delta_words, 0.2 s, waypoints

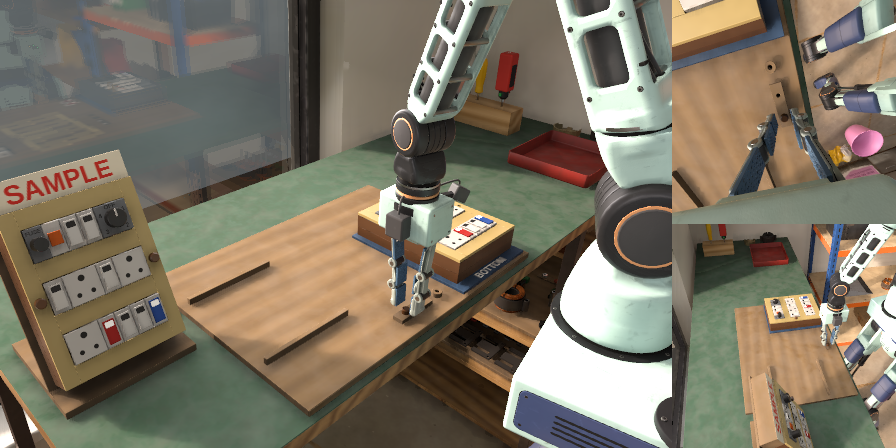R 125 560 771, 0 100 0, 71 0 -70, 26. Base. Camera 611, 1 49 87, 100 -2 0

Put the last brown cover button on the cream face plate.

R down 6 tipaway 0 B500500500
